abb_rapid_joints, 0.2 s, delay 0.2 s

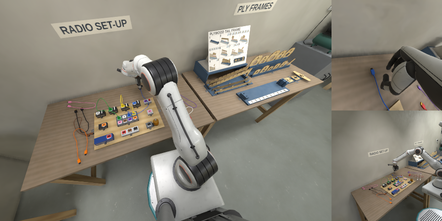R joints -19 41 80 -58 53 72, 781 145 50, 1 2 -100, 78 -63 -1, 8, tips 24 46 154, 25 88 156, 9 61 105, -14 57 94, -30 56 85. Torso joints 508. Base. Camera 14 139 714, 57 -15 -81, -25 -97 0
MoveAbsJ [-18.9,40.8,80.0,-57.8,53.1,72.1], vmax, fine, tool0;
g_MoveTo 7.6;
Set_thumb [24.1,45.6,154.2];
Set_index [24.9,87.8,156.5];
Set_middle [9.3,61.2,104.6];
Set_ring [-14.2,57.1,93.5];
Set_little [-30.2,55.5,84.6];
Set_torso [507.8];
Set_base [0.0,0.0,0.0];

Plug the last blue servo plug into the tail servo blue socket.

MoveAbsJ [-18.6,41.8,79.8,-58.6,52.3,73.5], vmax, fine, tool0;
g_MoveTo 7.3;
Set_thumb [24.1,45.0,154.7];
Set_index [25.5,86.6,156.3];
Set_middle [9.2,61.3,105.0];
Set_ring [-14.2,57.1,93.4];
Set_little [-29.8,55.6,84.7];
